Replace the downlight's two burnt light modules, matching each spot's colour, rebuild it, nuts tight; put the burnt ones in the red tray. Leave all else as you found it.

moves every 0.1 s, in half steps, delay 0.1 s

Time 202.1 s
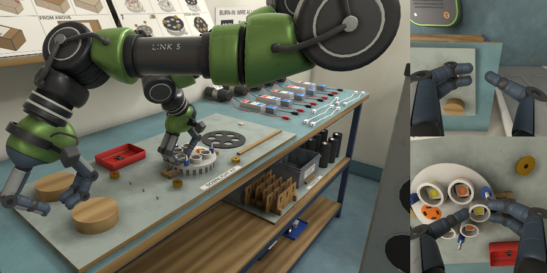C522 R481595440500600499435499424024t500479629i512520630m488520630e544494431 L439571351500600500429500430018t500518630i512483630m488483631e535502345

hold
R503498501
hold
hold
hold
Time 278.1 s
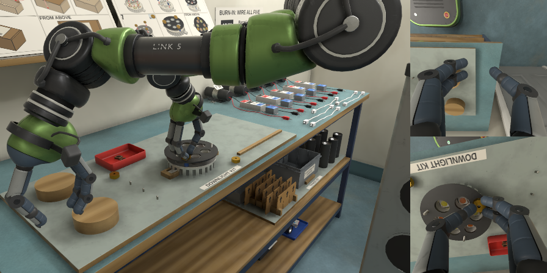C522 R485585433498600500422498437007t500488642i512512645m488513646e554499429 L440571351500600500429500430036t500527646i512474647m488474646e535502344

R504504498498648501500
R504504498497646499500
R504504498497646499500
R503504496498648501500
R503504496498648501500
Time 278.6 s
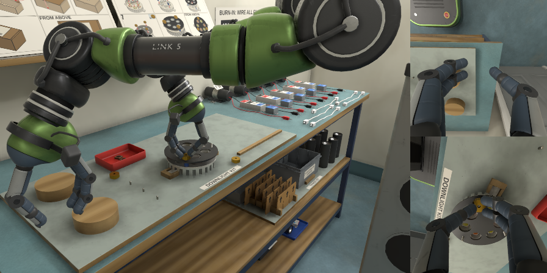C522 R485585433498600501405497532007t500488642i512512646m488513646e549497434 L439571351500600500429500430036t500527646i512474647m488474646e535502344

R503504496498638501500
R503504496498612501500
R503504496497586499500
R503504496498568501500
R503504496498560501500
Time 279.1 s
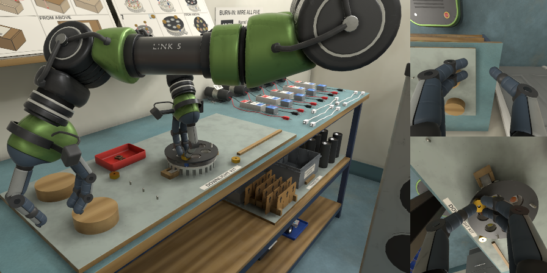C522 R485585433499600503458497591007t500489642i512512646m488513646e558500436 L440571351500600500429500430036t500527646i512474647m488474646e535502344

R503504496498558501500
R503504496498558501500
R503504496498558501500
R503504496498558501500
R502504495499558498500
